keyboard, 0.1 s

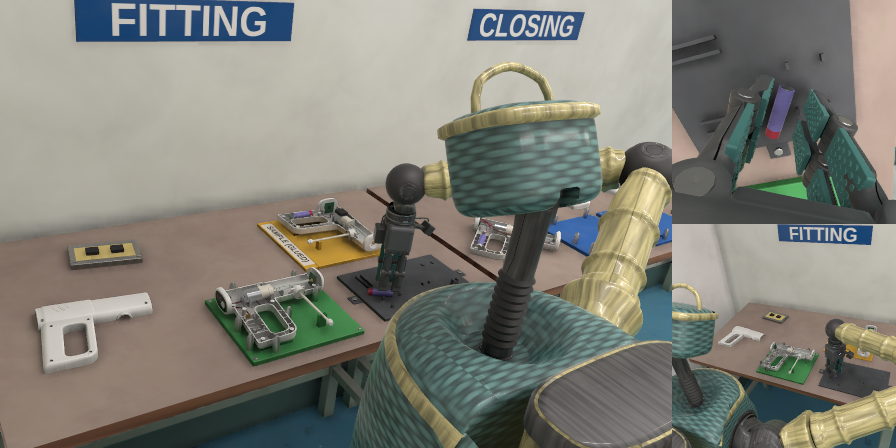R 211 745 1273, 0 100 0, 5 0 -100, 30. Camera 791, 5 44 90, 99 -12 0

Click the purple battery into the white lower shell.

> r6
